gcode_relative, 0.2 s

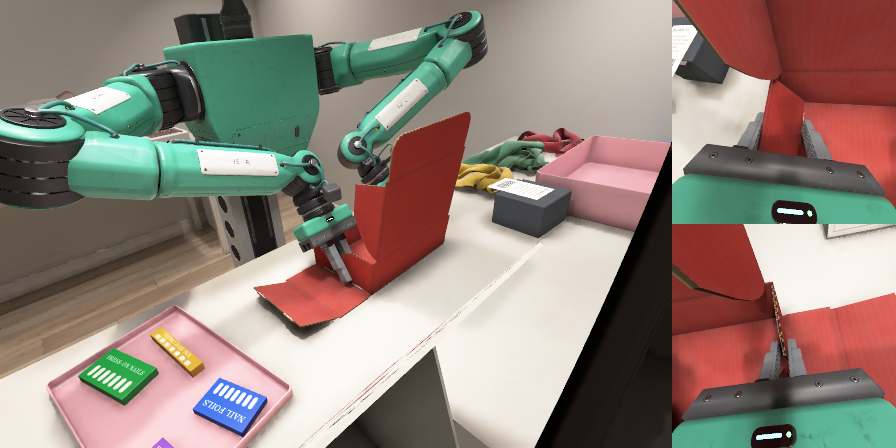R 537 -123 802, 56 1 -83, 2 -100 0, 12. L 534 90 824, 64 25 -73, 2 -95 -31, 55. Base. Camera 940 -463 1184, -69 55 -46, 66 75 -9

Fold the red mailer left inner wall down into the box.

T1 G91 G1 X0.0 Y0.1 Z-1.9 A0.1 B-0.1 C0.1 S13.9
T2 G91 G1 X0.2 Y2.0 Z7.2 A-0.3 B0.1 C-0.4 S49.0
